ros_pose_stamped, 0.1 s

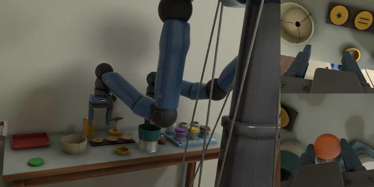R 469 158 89, 0 1 -100, 81 -59 0, 55. L 312 429 132, 5 4 -100, 23 -97 -2, 66. Base. Camera -794 512 488, 96 -22 -19, -21 -97 8
right_pose: {position: {x: 0.4695, y: 0.1584, z: 0.0885}, orientation: {x: -0.892, y: -0.452, z: -0.002, w: 0.002}}
right_gripper: {position: 0.0548}
left_pose: {position: {x: 0.3124, y: 0.4288, z: 0.1316}, orientation: {x: -0.993, y: -0.116, z: -0.030, w: 0.016}}
left_gripper: {position: 0.0665}
base: {forward: 0.0000, left: 0.0000, turn_left: 0.000}

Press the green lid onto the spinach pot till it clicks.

right_pose: {position: {x: 0.4763, y: 0.1237, z: 0.1039}, orientation: {x: -0.892, y: -0.452, z: 0.001, w: 0.001}}
right_gripper: {position: 0.0449}
left_pose: {position: {x: 0.3003, y: 0.4840, z: 0.1312}, orientation: {x: -0.993, y: -0.116, z: -0.024, w: 0.022}}
base: {forward: -0.0001, left: 0.0000, turn_left: 0.000}
